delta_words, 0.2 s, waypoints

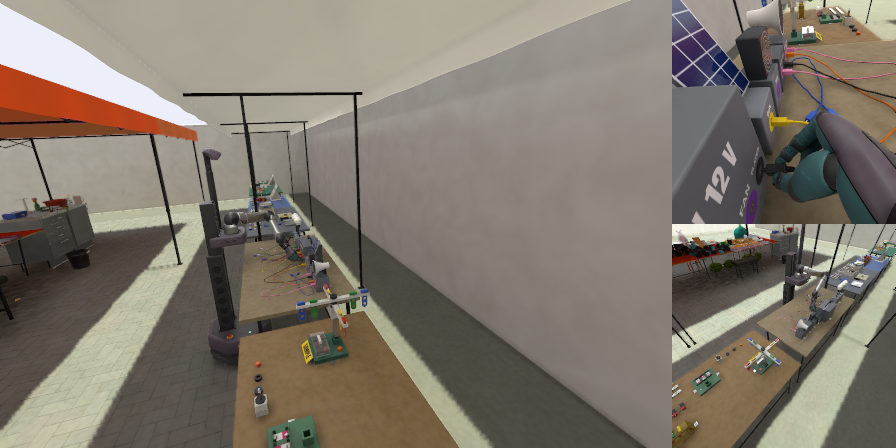R -319 827 1997, 67 74 5, 7 0 -100, 1, tips 11 34 125, 16 56 127, 7 45 63, -10 43 56, -22 42 50. Base. Camera 882, -1 27 96, 100 5 0

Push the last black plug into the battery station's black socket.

R right 5 up 1 away 5 tipaway 0 close 1t506519494i504481493m500500500r500500500l501499501
